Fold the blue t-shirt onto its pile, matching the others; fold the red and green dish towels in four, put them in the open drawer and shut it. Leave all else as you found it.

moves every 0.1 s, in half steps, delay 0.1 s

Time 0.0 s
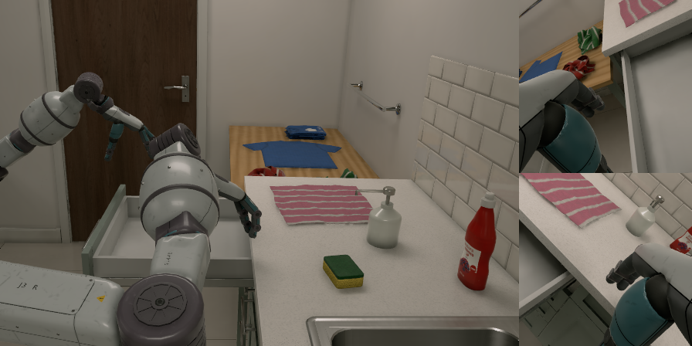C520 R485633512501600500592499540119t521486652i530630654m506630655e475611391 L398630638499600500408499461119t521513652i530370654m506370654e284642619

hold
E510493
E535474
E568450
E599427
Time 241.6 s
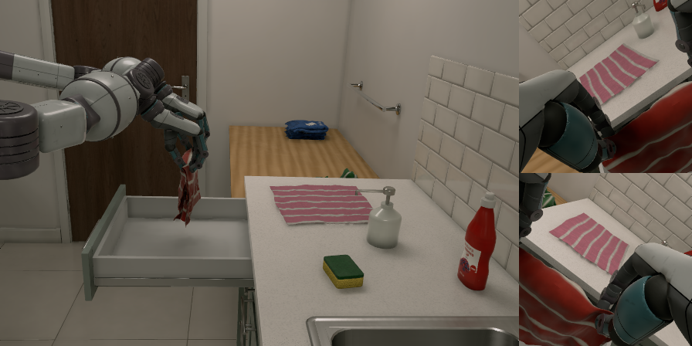C520 R457611569511599502597489522002t522548651i529570654m506571653e396563449 L454613615511599500401511499000t522449652i530430654m506430654e345581700

R541512510503498496500 L539512511501498496500
R541510510 L539510510
R541514510501498496500 L539512510
R539520508 L539518508499498496500
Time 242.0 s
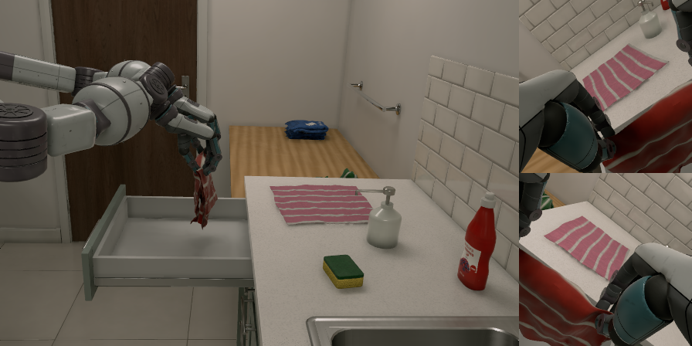C520 R466614571513599503597487523002t522548651i530570654m506571653e398566452 L462616617513599501401513498000t522449652i530430654m506430654e347582697

R540526504500500498500e509504511 L540526506e510506485
R540530502 L540530502501500496500
R540526504501500496500 L540526504
R538530501501500496500 L540528504501500496500
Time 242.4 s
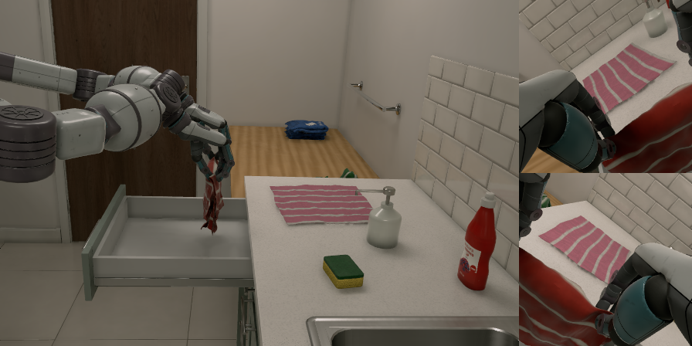C520 R474619572514599503596486523002t522549651i529570654m506571653e401567455 L471621619515599500401515497000t522449652i530430654m506430654e350584693

R540530502503500496500 L540528504
R542528502503500496500 L540530504
R538530503501500496500 L538532503501500496500
R530536502501500496500 L532536500
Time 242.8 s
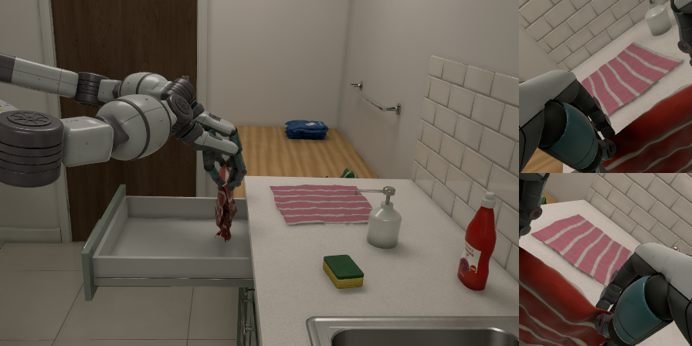C520 R483625573516599504596484523002t522549651i530570654m506571653e402570458 L480627620516599501401516497000t522449652i530430654m506430654e353586688

R522542501501500494500 L524540503499500494500
R520542501501500494500e503514508 L520542503499500494500e499520490
R516544500501500494500e503512508 L516544502501500494500e499518490
R506536501 L504536501e495518495
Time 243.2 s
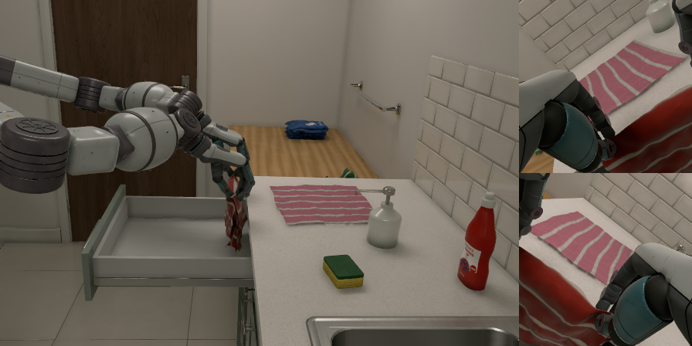C520 R489633574518598504595481523002t522549651i530570654m506571653e403574461 L485635620519598500402519497000t522449652i530430654m506430654e354590684

R490530499 L492530499e490520503
R484524498500500498500 L486524500499500496500e487518508
R484522498500500498500 L484522500
R490514499 L490514499
